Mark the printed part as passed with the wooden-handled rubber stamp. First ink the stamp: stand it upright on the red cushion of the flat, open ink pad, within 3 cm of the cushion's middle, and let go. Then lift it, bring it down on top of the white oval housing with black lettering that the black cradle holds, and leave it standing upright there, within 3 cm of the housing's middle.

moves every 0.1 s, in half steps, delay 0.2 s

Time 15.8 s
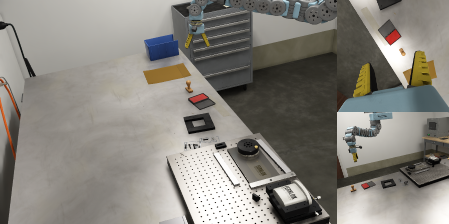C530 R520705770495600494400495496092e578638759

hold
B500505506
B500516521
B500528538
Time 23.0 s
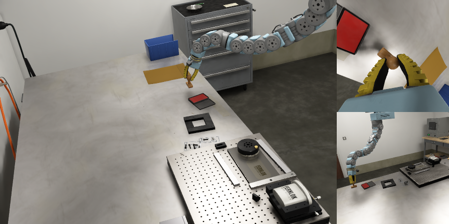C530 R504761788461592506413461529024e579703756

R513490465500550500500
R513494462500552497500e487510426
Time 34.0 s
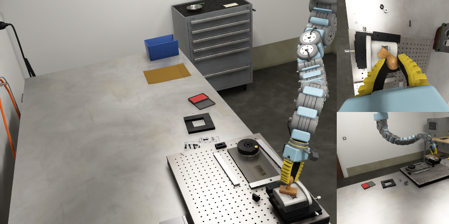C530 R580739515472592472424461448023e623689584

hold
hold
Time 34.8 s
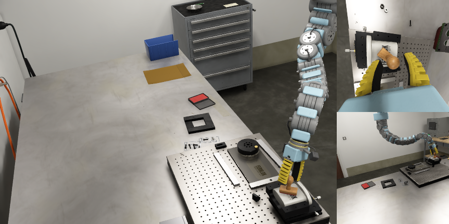C530 R580739515472592472424461448075e623689584

hold
hold
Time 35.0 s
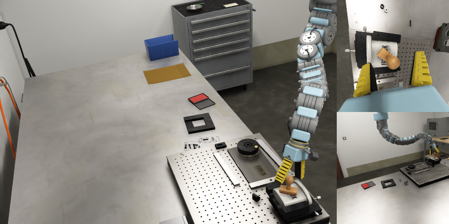C530 R580739515472592472424461448092e623689584

R506490503499500501500
R517466514494500506500
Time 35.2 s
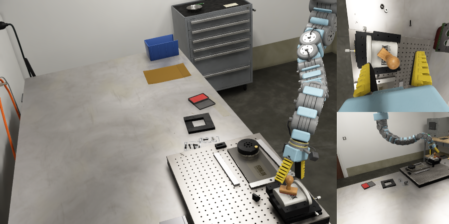C530 R580739515472592472424461448092e623689584

R531444526491500508500
R538428533491500511500e585496516
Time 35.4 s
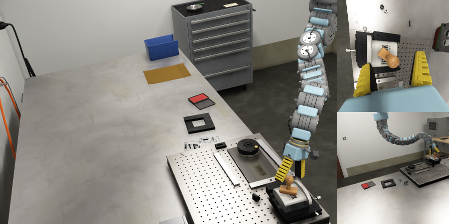C530 R582735516471591470425459448092e627691585

R535420536490500513500e589478517
R532424533491502511500e583476511
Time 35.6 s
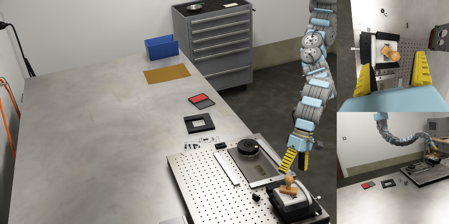C530 R586727520467588466427454450092e636691587

R529442530494502508500
R515462516498502507500
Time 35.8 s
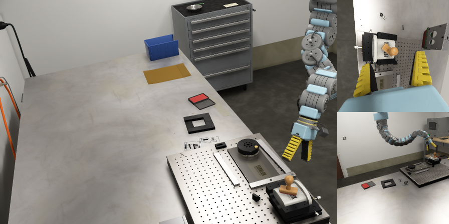C530 R589721523465586463428450452092e641689588

hold
R500498500
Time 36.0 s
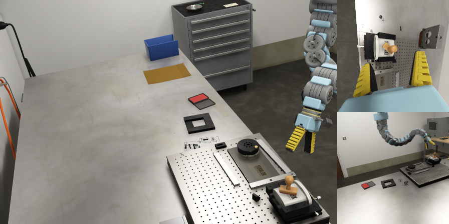C530 R592714526462584460430446454092e650687589

hold
hold
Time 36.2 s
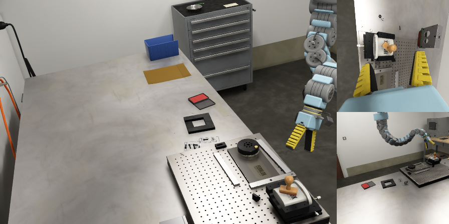C530 R592714526461584461430446453092e650687589

hold
hold
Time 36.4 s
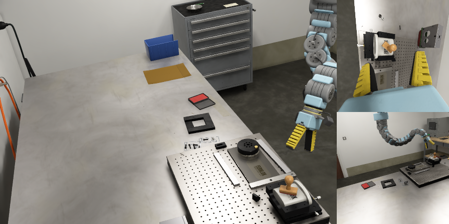C530 R592714526461584461430446453092e650687589

hold
hold
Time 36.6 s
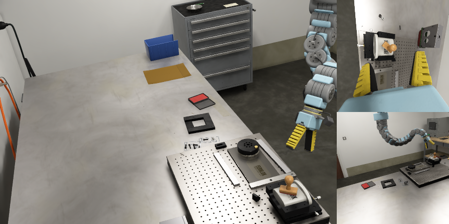C530 R592714526461584462430446453092e650687589

hold
hold
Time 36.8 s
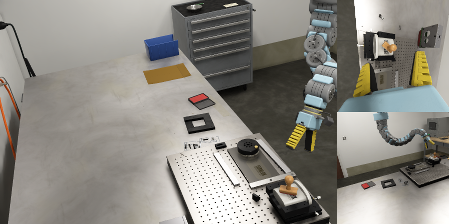C530 R592714526461584462430446453092e650687589

hold
hold
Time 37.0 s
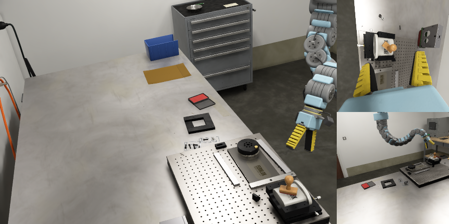C530 R592714526461584462430446453092e650687589

done
